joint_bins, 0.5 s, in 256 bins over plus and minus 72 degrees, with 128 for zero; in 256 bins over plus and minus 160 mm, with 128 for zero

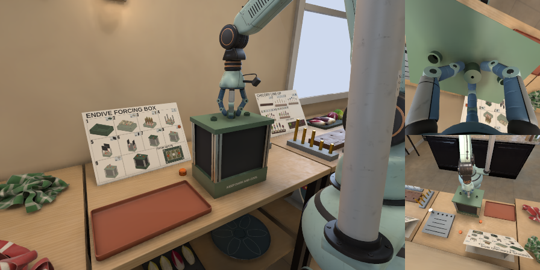R joints -12 3 115 -2 55 -64, 372 82 278, -2 0 -100, 22 98 0, 35, tips 0 -26 147, 22 13 146, -23 12 146. Torso joints 274. Base. Camera -175 555 449, 80 -50 -34, -54 -84 0

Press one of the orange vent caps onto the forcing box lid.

130 129 113 129 142 126 79 128 126 128 130 129 128 127 129 128 128 128 128 128
